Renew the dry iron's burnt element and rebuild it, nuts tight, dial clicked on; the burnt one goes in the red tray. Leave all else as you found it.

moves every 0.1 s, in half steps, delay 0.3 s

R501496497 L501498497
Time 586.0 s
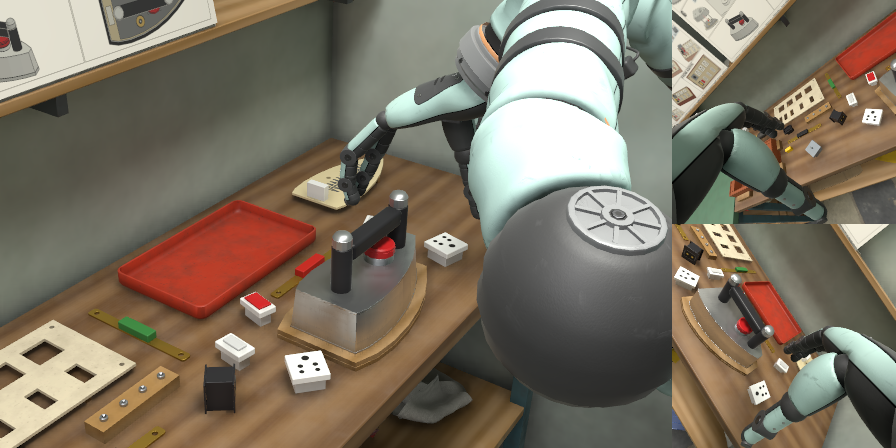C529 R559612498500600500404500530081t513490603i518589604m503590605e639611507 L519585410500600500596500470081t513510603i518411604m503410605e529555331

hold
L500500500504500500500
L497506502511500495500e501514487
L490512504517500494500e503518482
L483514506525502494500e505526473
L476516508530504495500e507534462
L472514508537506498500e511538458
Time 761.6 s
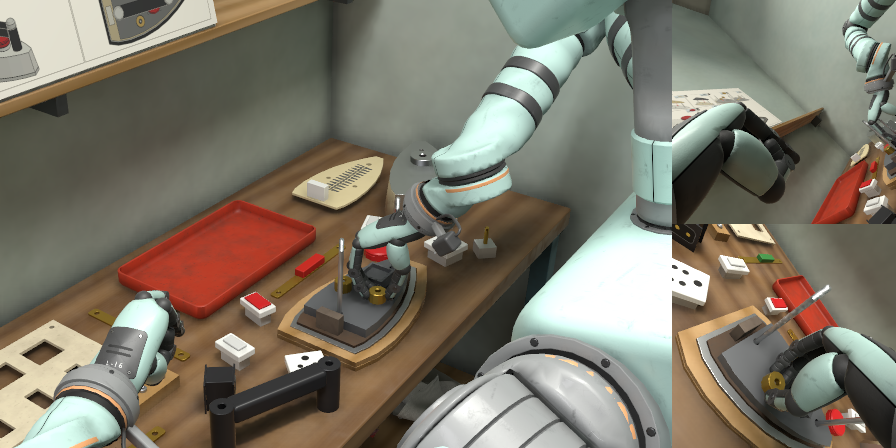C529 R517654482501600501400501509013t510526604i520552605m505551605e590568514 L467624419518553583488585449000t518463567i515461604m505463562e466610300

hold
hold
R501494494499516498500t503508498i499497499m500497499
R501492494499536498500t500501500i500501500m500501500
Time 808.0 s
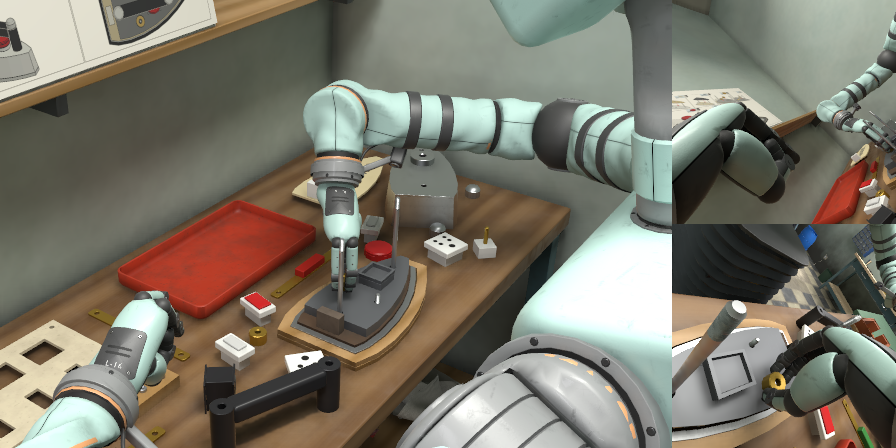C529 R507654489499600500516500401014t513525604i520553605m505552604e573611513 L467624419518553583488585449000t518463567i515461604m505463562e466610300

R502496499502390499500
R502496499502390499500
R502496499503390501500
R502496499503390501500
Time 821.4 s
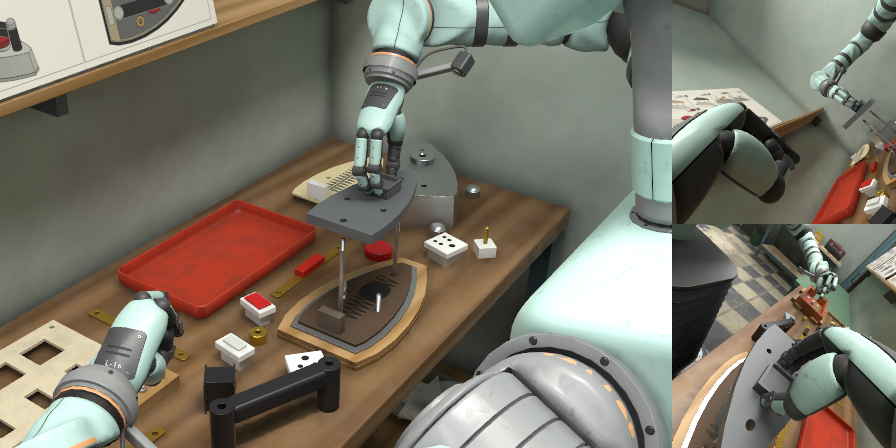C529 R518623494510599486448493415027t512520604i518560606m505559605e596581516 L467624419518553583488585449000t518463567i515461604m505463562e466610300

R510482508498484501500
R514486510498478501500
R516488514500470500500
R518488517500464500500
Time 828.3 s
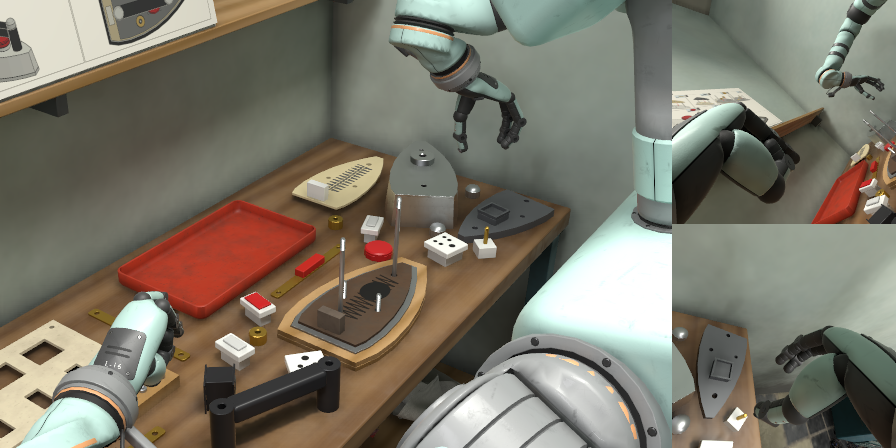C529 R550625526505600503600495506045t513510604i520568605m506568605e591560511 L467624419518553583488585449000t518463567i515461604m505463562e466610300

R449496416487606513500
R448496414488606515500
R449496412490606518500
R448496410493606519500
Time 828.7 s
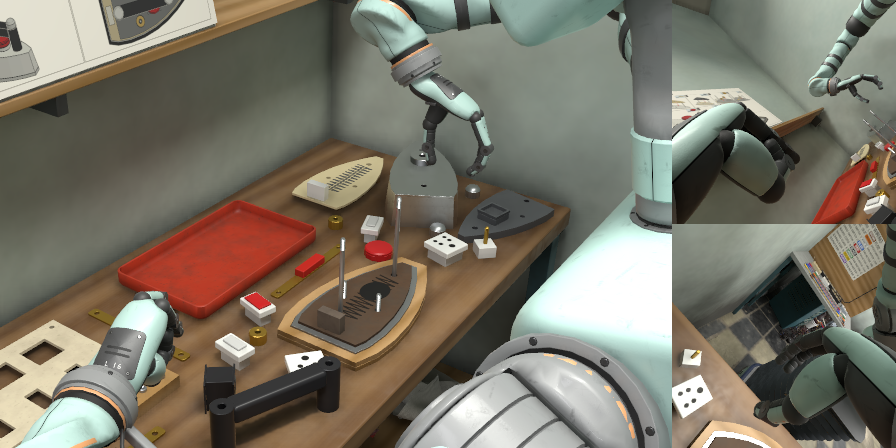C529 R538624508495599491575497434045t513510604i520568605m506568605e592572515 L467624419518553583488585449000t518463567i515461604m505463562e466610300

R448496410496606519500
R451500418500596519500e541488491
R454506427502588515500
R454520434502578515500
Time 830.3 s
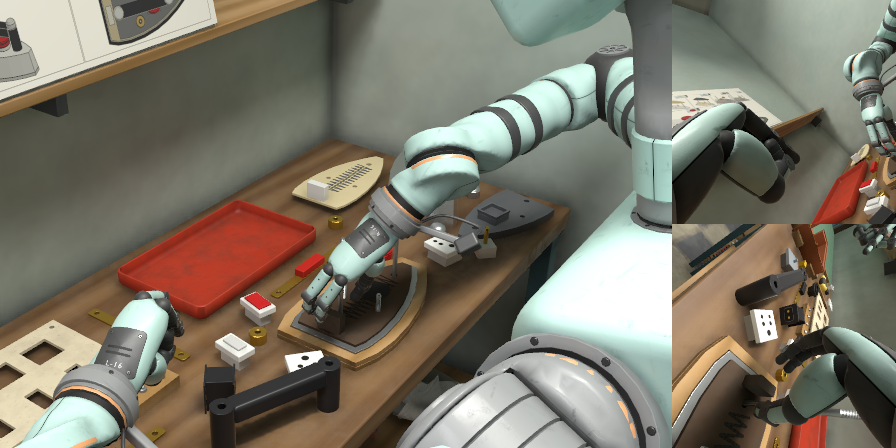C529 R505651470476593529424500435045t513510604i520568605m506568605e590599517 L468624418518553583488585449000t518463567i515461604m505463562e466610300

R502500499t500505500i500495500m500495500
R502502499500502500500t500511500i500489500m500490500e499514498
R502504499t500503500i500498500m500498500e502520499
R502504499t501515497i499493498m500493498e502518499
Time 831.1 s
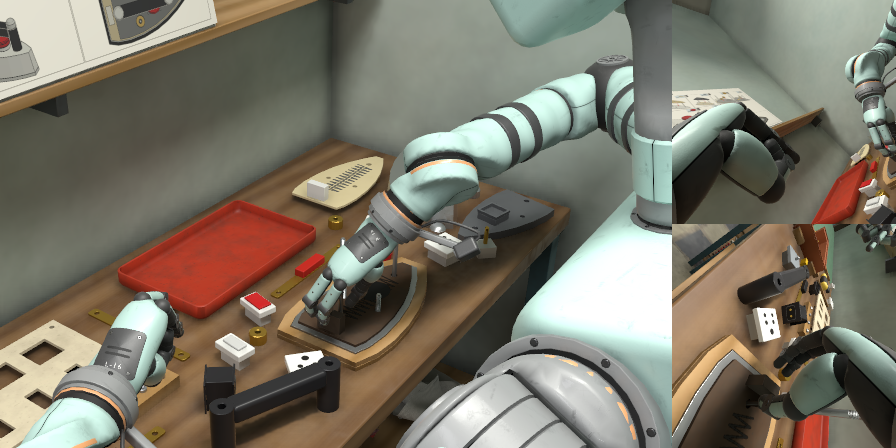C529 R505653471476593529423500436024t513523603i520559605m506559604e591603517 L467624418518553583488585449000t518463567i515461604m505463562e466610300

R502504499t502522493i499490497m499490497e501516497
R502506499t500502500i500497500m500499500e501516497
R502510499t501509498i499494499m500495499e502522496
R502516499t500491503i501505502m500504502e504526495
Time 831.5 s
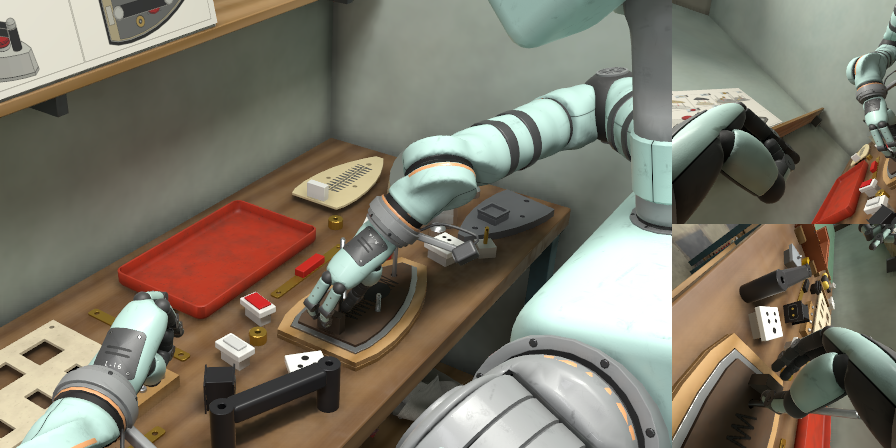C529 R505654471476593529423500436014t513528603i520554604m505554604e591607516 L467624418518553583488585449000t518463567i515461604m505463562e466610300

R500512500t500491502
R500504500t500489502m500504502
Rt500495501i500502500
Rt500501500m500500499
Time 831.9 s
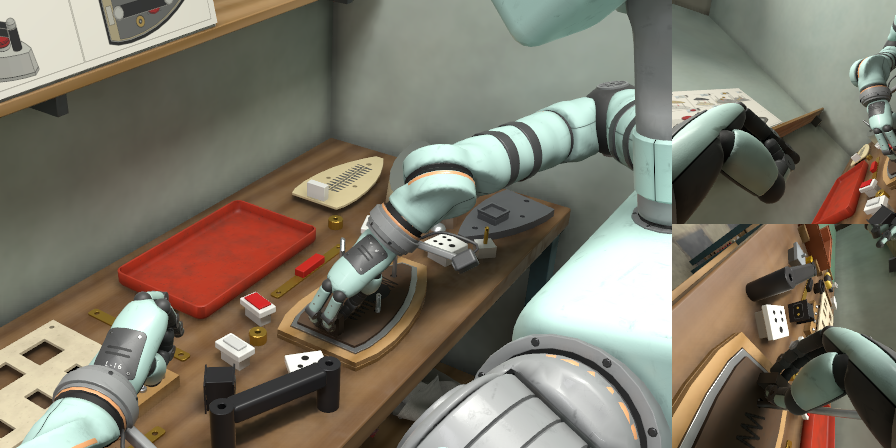C529 R505657471476593529423500436017t513525604i520554605m505556605e592611516 L467624418518553583488585449000t518463567i515461604m505463562e466610300

Rt500506499i500496499m500496499
Rt500508499i500495500m500494499
Ri500495500
Rt500504500i500496500m500495500
Rt500501500i500495500m500499500
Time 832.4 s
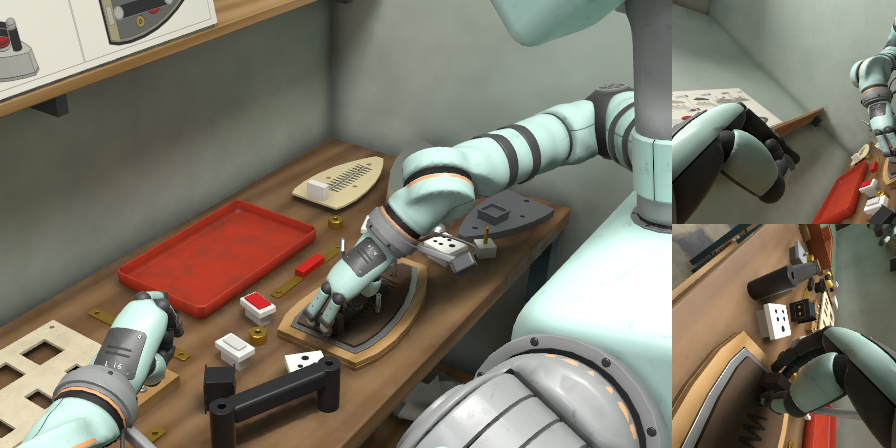C529 R505657471476593529423500436019t513523605i520554605m505555605e592611515 L467624418518553583488585449000t518463567i515461604m505463562e466610300

Rt500498500i500495500m500501500
Ri500495500m500501500
R503498501t500501500i500498500m500499500
Rt501509498i499497498m500495498
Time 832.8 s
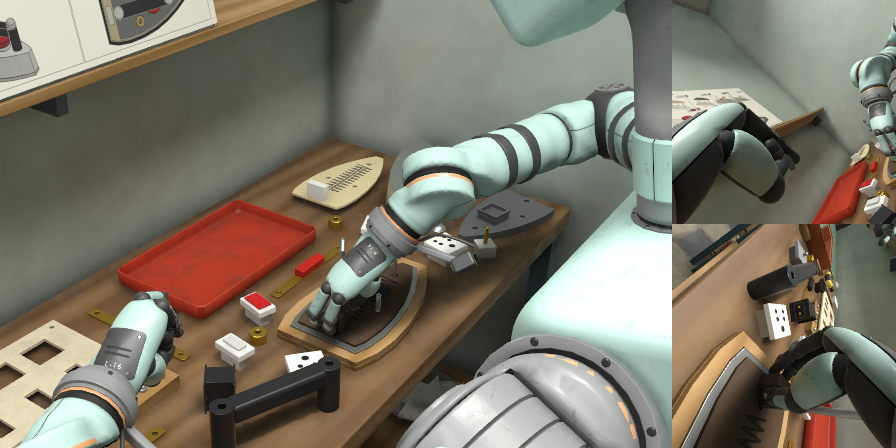C529 R505657471476593529423500436011t512527605i520549605m505552606e592611515 L467624418518553583488585449000t518463567i515461604m505463562e466610300

Rt501513496i498495497m500493497
Rt501510497m500495498
R502490499504500500500t501511497i499494498m499494498
R502482499512502500500t502512496i499493498e486502500
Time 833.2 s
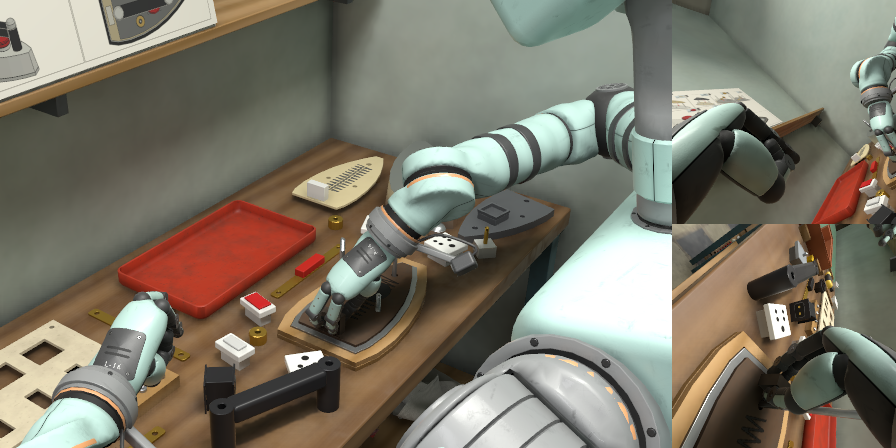C529 R505657471476593529423500436009t512528604i520547605m506551605e592611515 L467624418518553583488585449000t518463567i515461604m505463562e466610300

R501476497509500499500m499493497e487508499
R503470498e493508497
R503466498502500499500t502513496e496506498
R502468499e494500499
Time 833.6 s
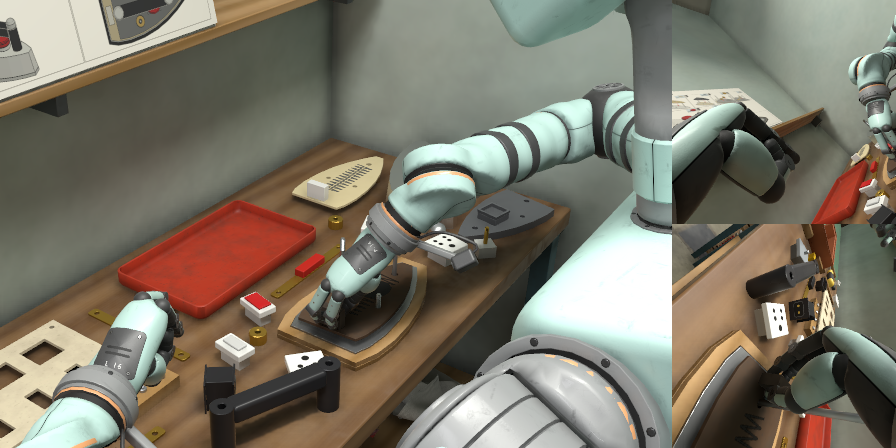C529 R504654471477591534423504436008t512528604i520547605m505551605e590611515 L467624418518553583488585449000t518463567i515461604m505463562e466610300

R502478499t502516494i498493497e496496500
Rt502518493i498492496m500493497e498498501
Rt502520492i498491496m500492496
Rm500492497
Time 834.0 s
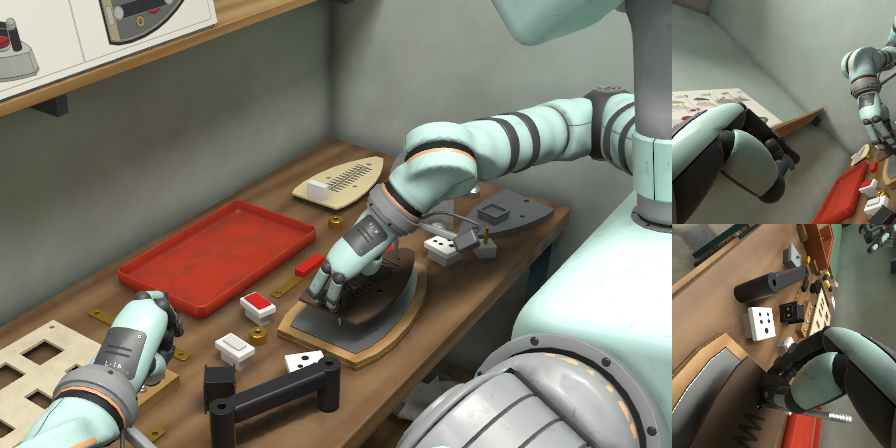C529 R505649470477591534423505436008t512528604i520547605m505550605e590611515 L467624418518553583488585449000t518463567i515461604m505463562e466610300

R502496499
R502486499500498500500
R503474498503496501500
R503464498
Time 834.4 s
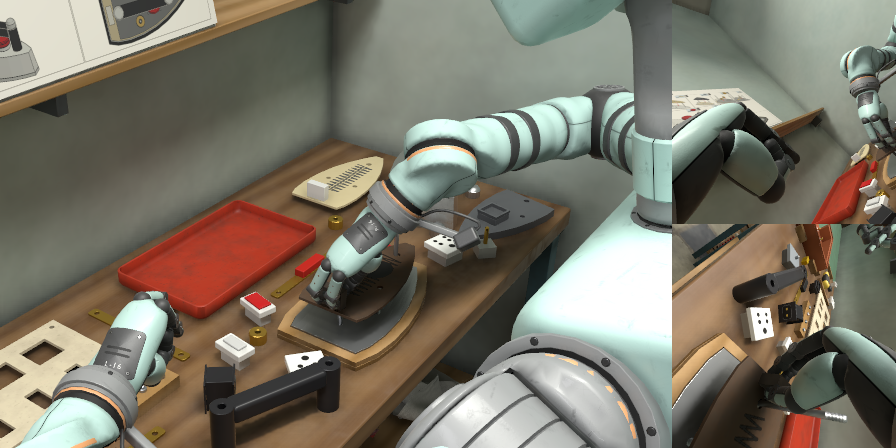C529 R505648471477591534423505436008t512528604i521547605m506550605e590611515 L467624419518553583488585449000t518463567i515461604m505463562e466610300

R503458498502498499500
R502458499
R502462499t502513496i498494498m499494498
R502476499
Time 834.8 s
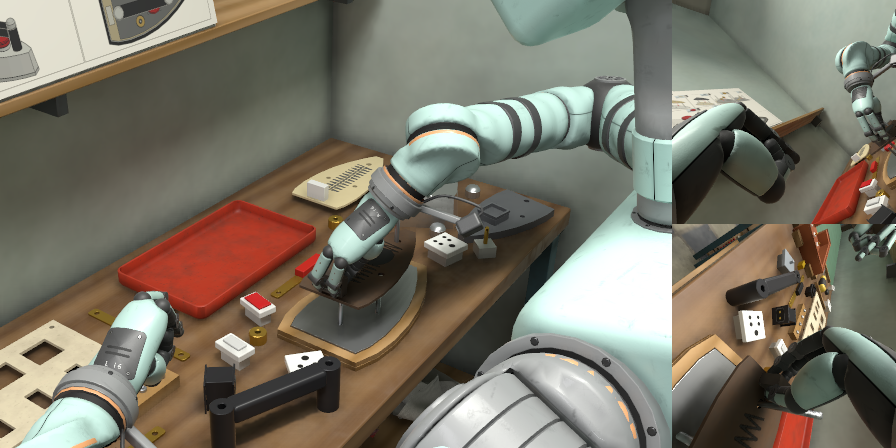C529 R505642470477591535425506435007t512529604i521547605m506550605e589607516 L467624418518553583488585449000t518463567i515461604m505463562e466610300

hold
Rt502515495i498493498m500493497
Rt502518493i498492497m500492496
R503496501t503519492i498491496
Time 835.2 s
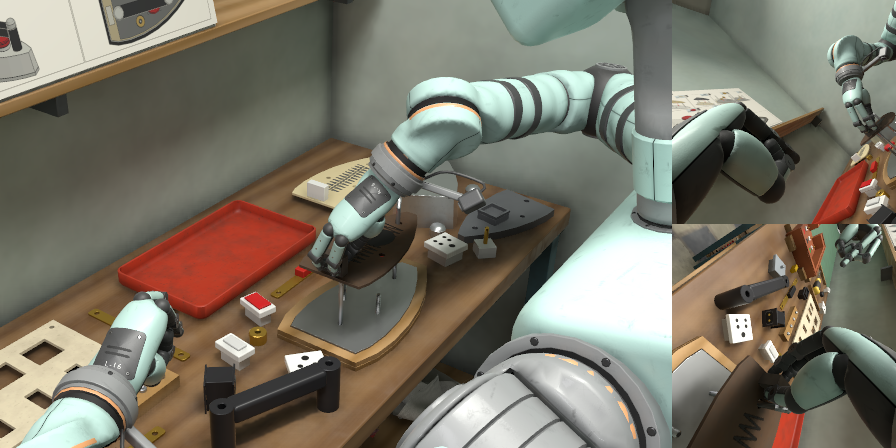C529 R505637470477591535425506434008t512528604i520547605m505550605e588604516 L467624418518553583488585449000t518463567i515461604m505463562e466610300

R503484501
R502472499501500502500
R502462499
R503454498e492470503
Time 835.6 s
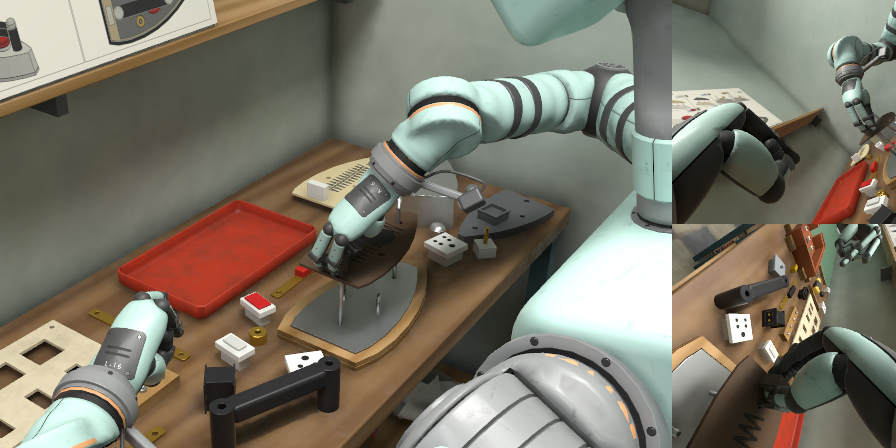C529 R505636470477591535425506434008t512528604i520547605m506550605e588604517 L467624419518553583488585449000t518463567i515461604m505463562e466610300

R503454498502500499500
R503458501
R500474500
R502490499
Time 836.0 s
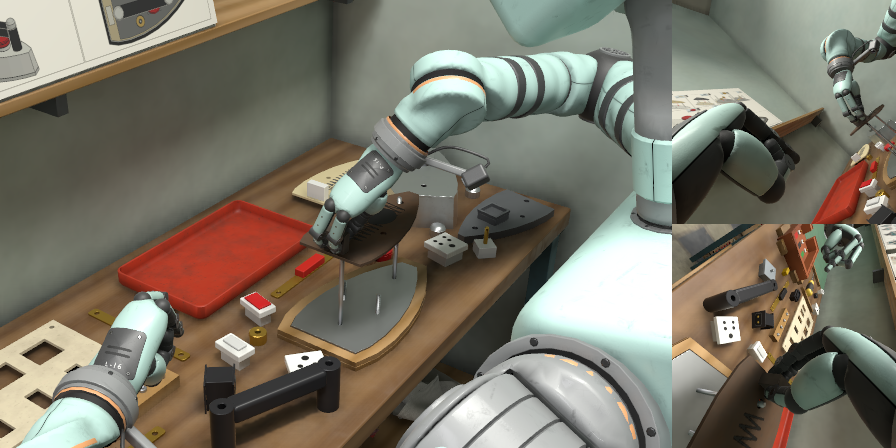C529 R505627470476590535425506434008t512529604i520547605m506550605e587598517 L467624418518553583488585449000t518463567i515461604m505463562e466610300

hold
hold
R490488506
R475480516500498500500t501518493m499492496
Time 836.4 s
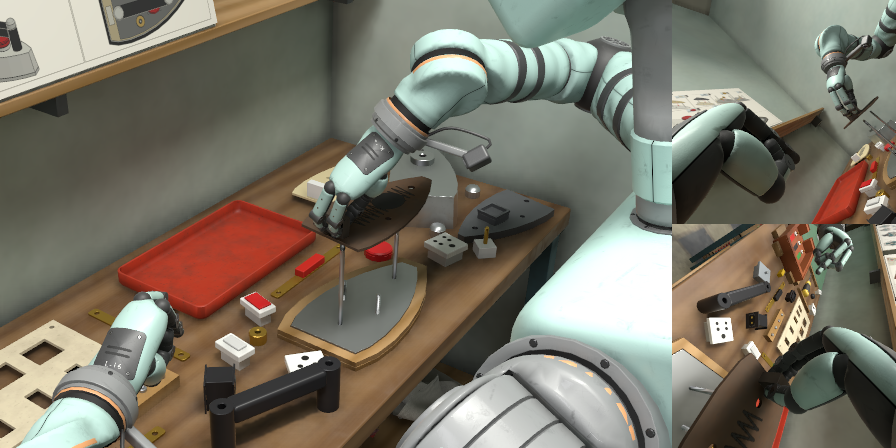C529 R505624470476590536425506434007t513529604i520548605m506550605e586597517 L467624418518553583488585449000t518463567i515461604m505463562e466610300

R450490529500496500500
R430506542498496501500
R417518548498496501500
R410524552500494500500
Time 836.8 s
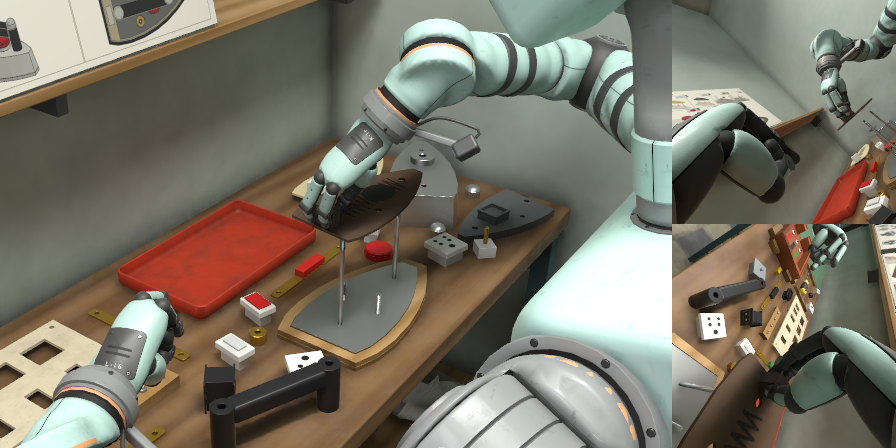C529 R499622474476591535426506433007t513529604i520548605m506550605e583597517 L467624418518553583488585449000t518463567i515461604m505463562e466610300

R408528553500494500500
R408530553501496502500
R413536553501496502500
R419546548499496503500
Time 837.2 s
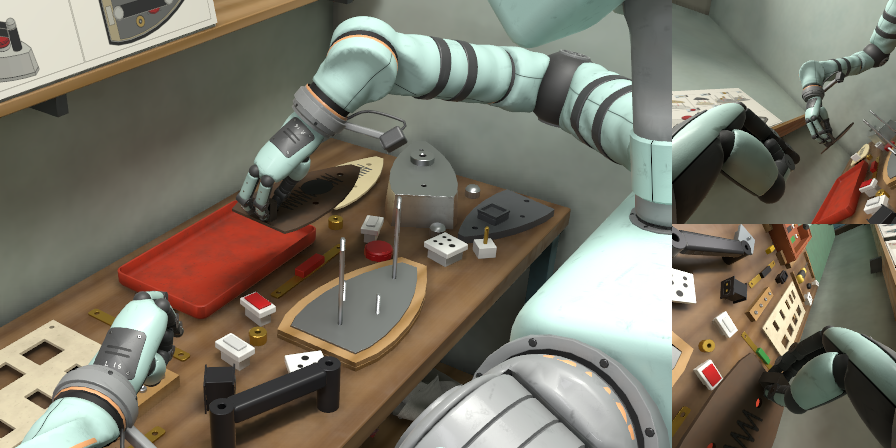C529 R479628485476592532429506430007t513529604i520548605m506550605e571601514 L467624419518553583488585449000t518463567i515461604m505463562e466610300

R433564540499496503500
R450574529
R473568517t500518493
R492558505
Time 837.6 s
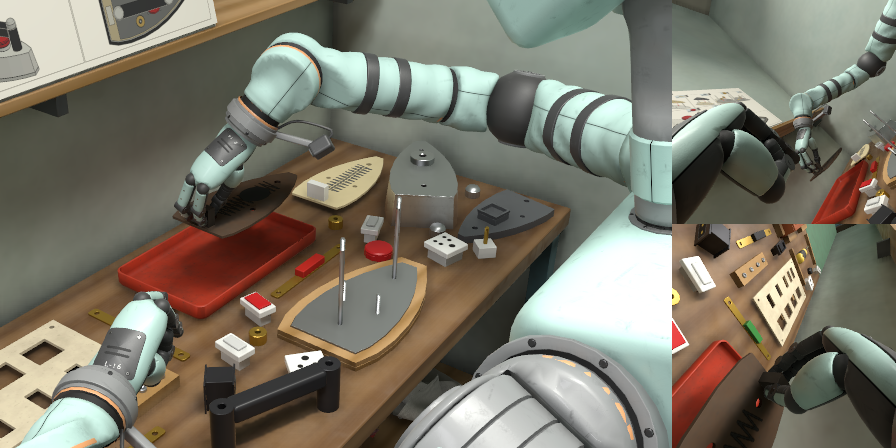C529 R461639496475592530431505428007t513529604i520548605m506550605e558607508 L467624418518553583488585449000t518463567i515461604m505463562e466610300

R501548502
R503540501t499515494i499492497m499494497
R503536501t499512496i499494498m499495498
R503532498
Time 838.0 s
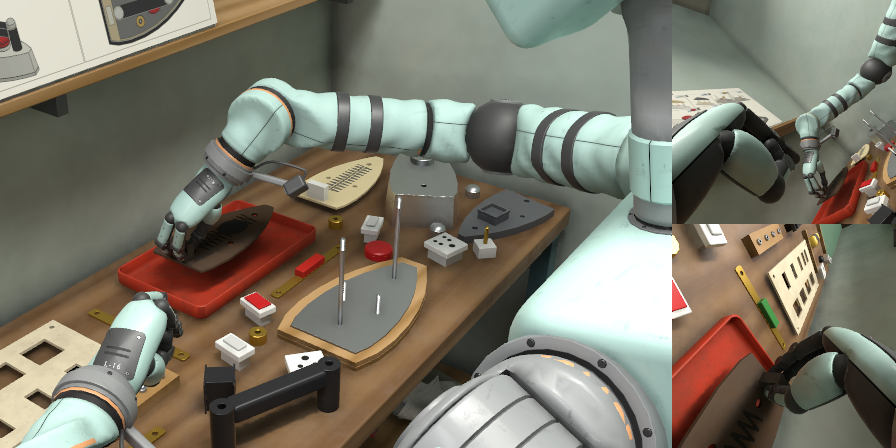C529 R457653498474592530431505428007t513529604i520548605m506550605e555614504 L467624418518553583488585449000t518463567i515461604m505463562e466610300

R503518498
hold
hold
hold
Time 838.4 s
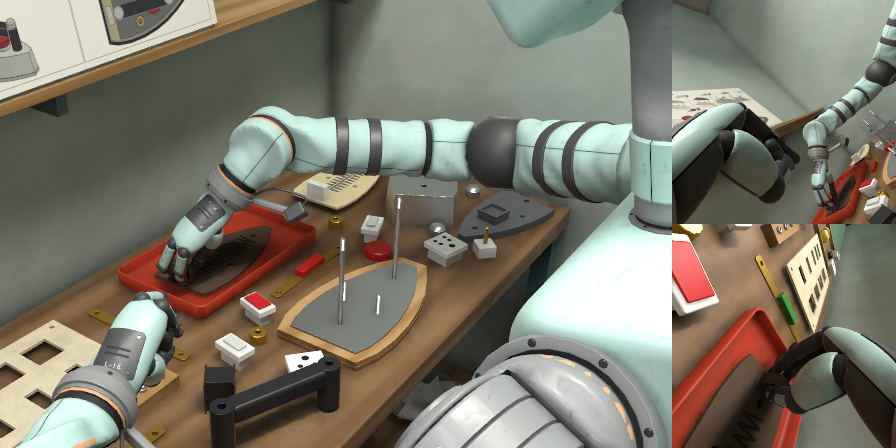C529 R457660498474592531431505428008t512529604i520548605m505550605e556617503 L467624418518553583488585449000t518463567i515461604m505463562e466610300

hold
Rt500510497i499495498m500496498
Rt500503499i500498499m500499499
Rt500499500i500501500m500501500
Rt500499500i500502500m500501500
Rt500498500i500502500m500502500
R502498499t500498500i500503500m500503500
Rt500494500i500507500m500505500
Ri500507500
Rt501496500
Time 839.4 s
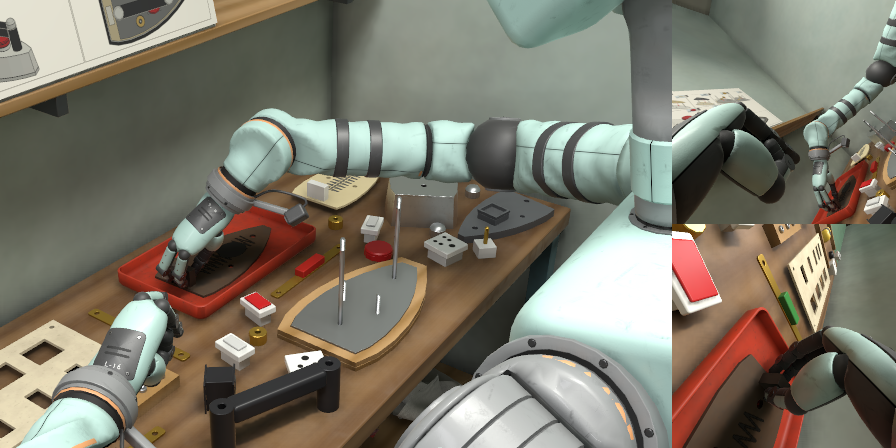C529 R457660498474592531431505428012t512526604i520550605m505552605e556617503 L467624418518553583488585449000t518463567i515461604m505463562e466610300

hold
R503494501
R503476501m501501500
R506456501
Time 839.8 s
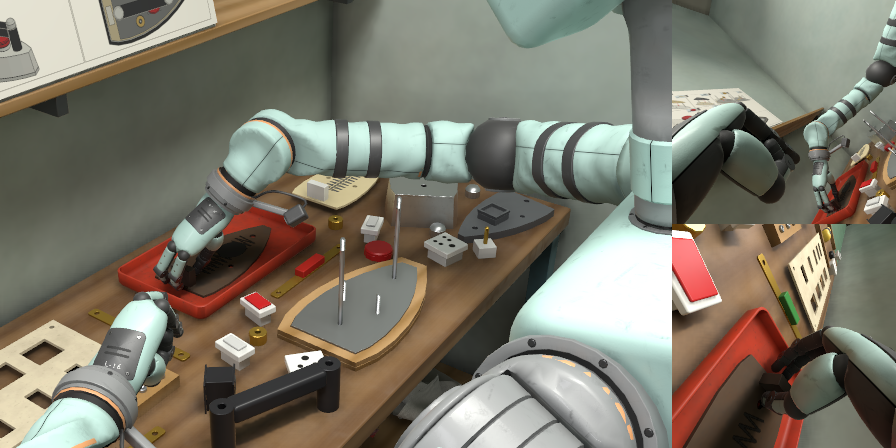C529 R457660498474592531431505428023t512521604i520557605m505557605e556617503 L467624418518553583488585449000t518463567i515461604m505463562e466610300

R510432508
R517418520
R535424544
R553444568498500501500
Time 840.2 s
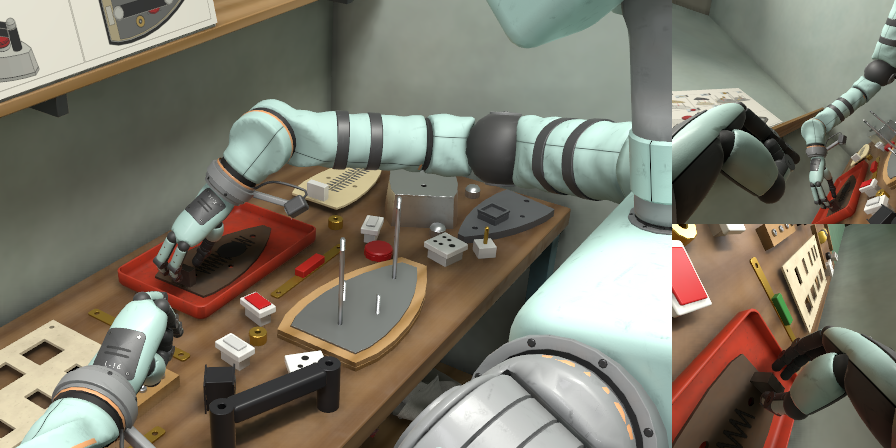C529 R457654498474591531431505428024t513521604i520557605m506558605e556613505 L467624418518553583488585449000t518463567i515461604m505463562e466610300

R564466583
R569486591498500501500
R569496591497500502500
R569498591
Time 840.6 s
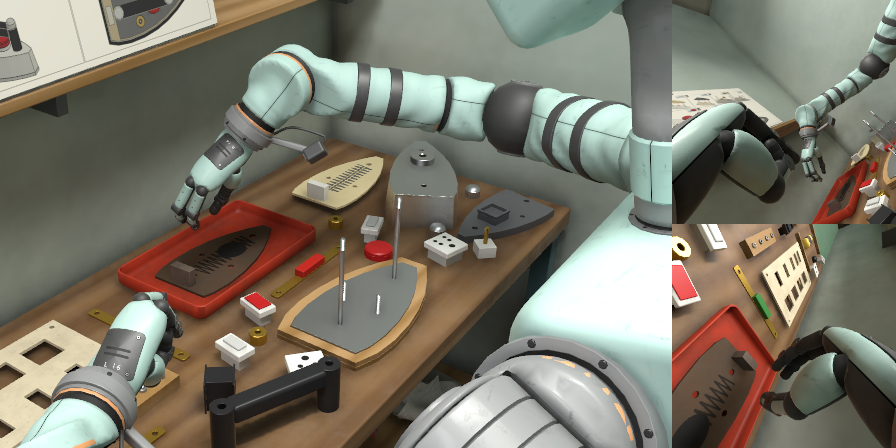C529 R466640510473591530431504428024t513521604i520557605m506558605e566607511 L467624418518553583488585449000t518463567i515461604m505463562e466610300

R569496591497502499500
R569498591
R568502589498502501500
R564510587
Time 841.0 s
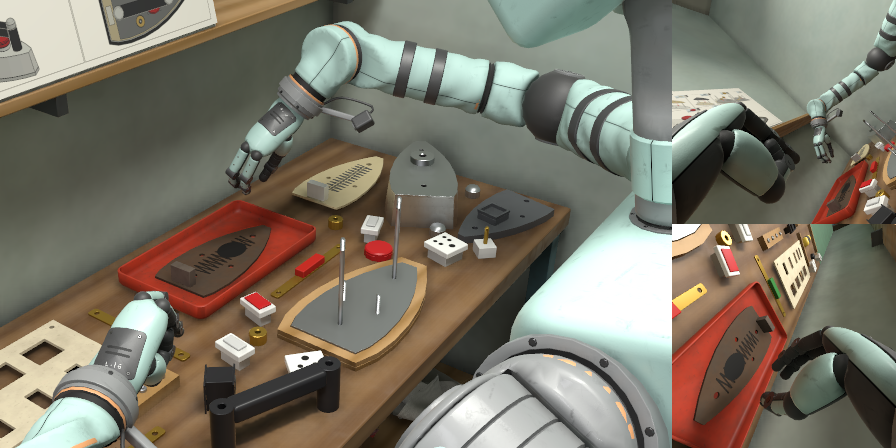C529 R481639530472592529431502428024t513521604i520557605m506558605e577605515 L467624419518553583488585449000t518463567i515461604m505463562e466610300

R558528577
R548546562500500500500
R530550536
R514540515
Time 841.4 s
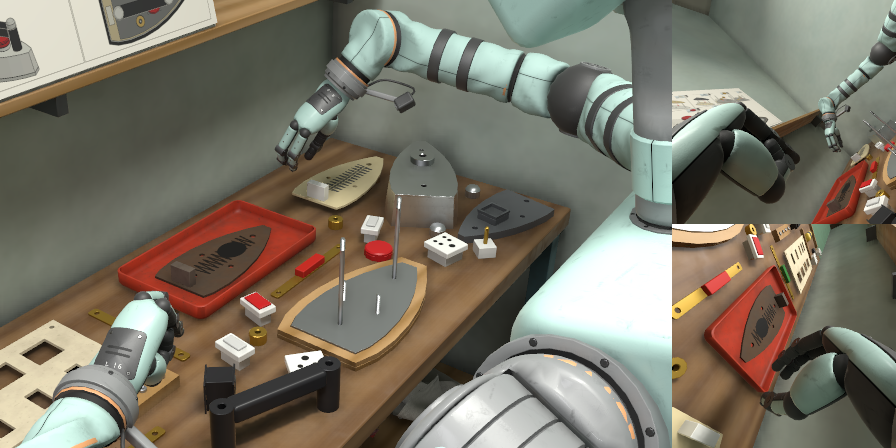C529 R495641549472592527430500428024t513521604i520557605m506558605e582605516 L467624419518553583488585449000t518463567i515461604m505463562e466610300

R504522502
hold
hold
hold
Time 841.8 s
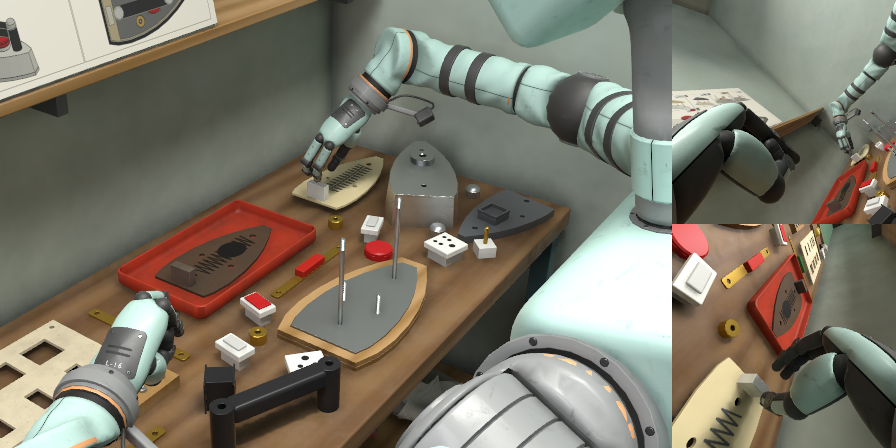C529 R500651557472592527431500428024t513521604i520557605m506558605e581608515 L467624419518553583488585449000t518463567i515461604m505463562e466610300

hold
hold
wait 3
R501510497
R500524496
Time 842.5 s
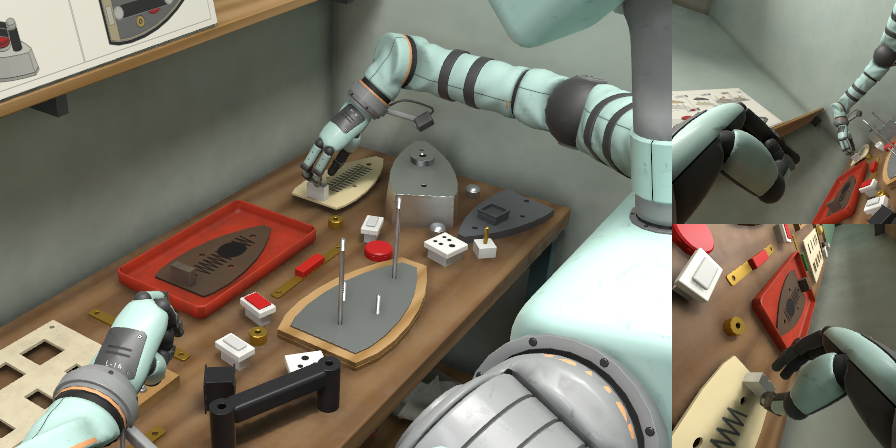C529 R500652557472592527430500428024t513521604i520557605m506558605e581608515 L467624419518553583488585449000t518463567i515461604m505463562e466610300

R500526496
R502520496
R503510498
hold
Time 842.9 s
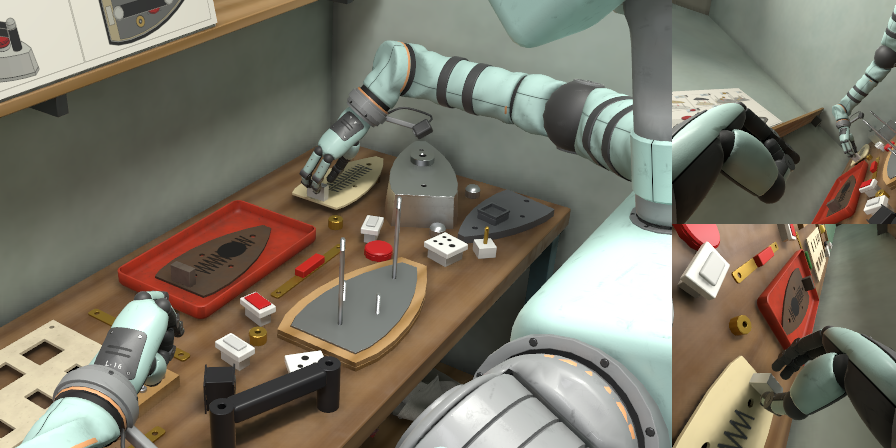C529 R500656556472592527430500428024t513521604i520557605m506558605e580610515 L467624419518553583488585449000t518463567i515461604m505463562e466610300

hold
Rt500502500i500498500m500498500
Rt500504500i500496500m500496500
Rm500496500
Rt500504500i500496500m500496500
Ri500496500m500495500
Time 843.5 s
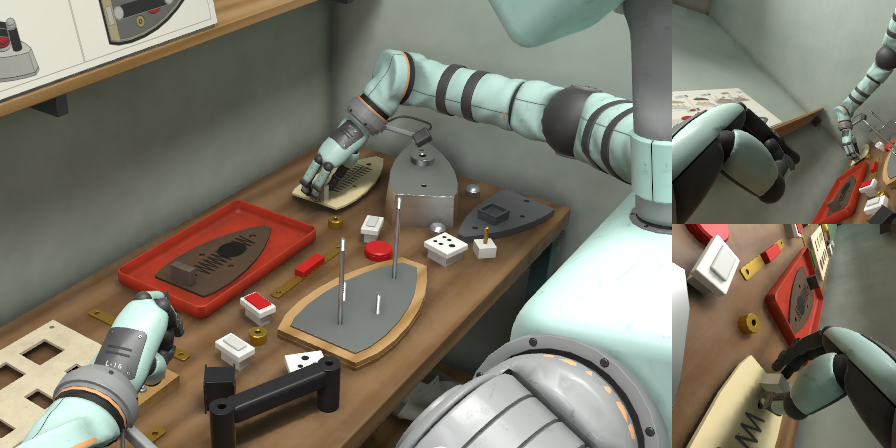C529 R500658556472592527430500428023t513522604i520557605m506557605e580611514 L467624419518553583488585449000t518463567i515461604m505463562e466610300

Rt500503500i500496500
Rt500503500i500496500m500495500
Rt500503500i500495500m500499500
Rt500498500i500495500
